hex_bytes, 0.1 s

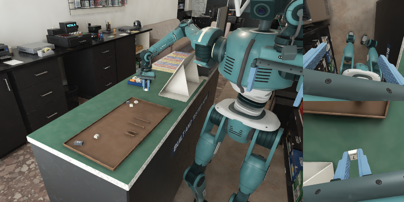R -22 530 1148, 0 100 0, -97 0 23, 17. L 339 238 495, 0 100 0, -72 0 70, 110. Base. Camera 1440, 1 48 88, 100 -2 0

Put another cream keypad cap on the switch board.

6F58D67EB7F77EFAA2ECD800800800800800800000800800800
